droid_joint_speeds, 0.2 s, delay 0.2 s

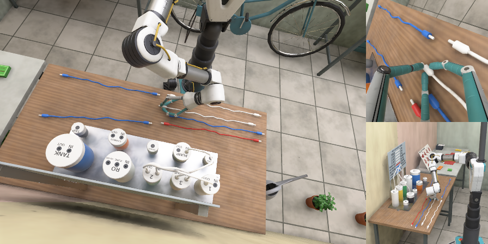R joints 87 28 -131 118 81 -99 22, 362 -282 13, -21 -70 -68, 20 65 -73, 14, tips 0 -15 200, 12 5 198, -13 1 198. Torso joints 367. Base. Camera 808 -358 909, -36 17 -92, 13 98 13

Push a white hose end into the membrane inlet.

[0.00, 0.00, 0.00, 0.00, 0.00, 0.00, 0.00, 1.00, 0.000, 0.028, -0.012, -0.043, -0.027, -0.015, 0.036, -0.023, -0.015, 0.000, 0.000, 0.000, 0.00]
